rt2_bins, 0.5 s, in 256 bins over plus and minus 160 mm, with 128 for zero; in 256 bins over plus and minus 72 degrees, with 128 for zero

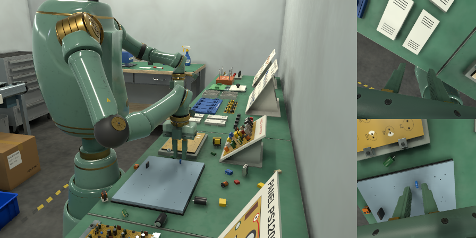R 349 -201 850, 0 0 -100, 94 -33 0, 21. L 372 289 907, 1 0 -100, 0 -100 0, 44. Base. Camera 297 -1138 1306, 5 95 -32, 100 -5 0

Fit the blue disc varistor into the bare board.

0 130 130 122 128 128 128 206 128 128 128 128 128 128 153 128 128 128
